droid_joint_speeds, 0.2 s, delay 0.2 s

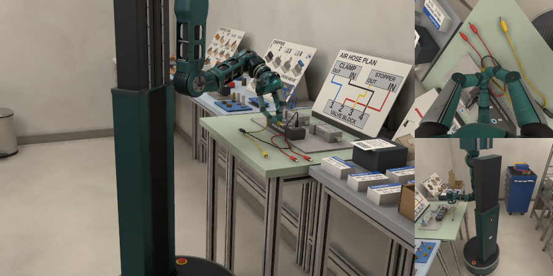R joints -66 -10 117 -69 -100 -105, 323 139 106, 40 -21 -89, -79 41 -45, 1, tips 0 3 146, 10 6 152, -10 6 152. Torso joints 791. Base. Camera 760 -1366 535, -40 86 -31, 91 43 1

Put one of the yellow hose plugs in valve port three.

[0.43, 0.58, -0.07, 1.02, -0.29, -0.70, 0.73, 0.000, 0.000, 0.000, 0.000, 0.000, 0.000, 0.000, 0.000, 0.000, 0.000, 0.000, 0.000, 0.00]
